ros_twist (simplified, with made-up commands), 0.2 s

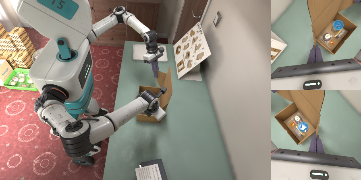R 543 -143 159, 28 27 -92, 67 -74 -1, 1. L 541 156 160, 28 -27 -92, -66 -75 2, 1. Base. Camera 418 -590 927, -1 62 -78, 100 8 5

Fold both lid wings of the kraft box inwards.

right_twist: {linear: {x: -0.043, y: 0.063, z: 0.002}, angular: {x: -0.01, y: 0.01, z: -1.16}}
right_gripper: {position: 0.000}
left_twist: {linear: {x: -0.043, y: -0.064, z: 0.001}, angular: {x: 0.03, y: 0.01, z: 1.17}}
left_gripper: {position: 0.000}
cmd_vel: {linear: {x: 0.000, y: 0.000}, angular: {z: 0.00}}
